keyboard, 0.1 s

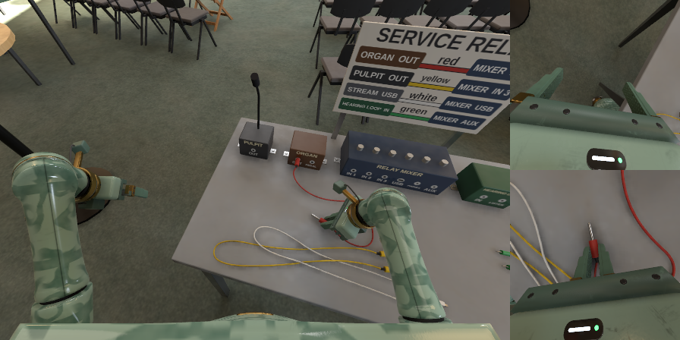R 216 603 270, -33 91 25, 60 0 80, 14. L -354 485 299, 0 91 42, 100 1 -1, 110. Base. Head 0 52. Camera 618, 0 79 61, 100 0 0

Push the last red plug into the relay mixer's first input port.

R> r6 x14
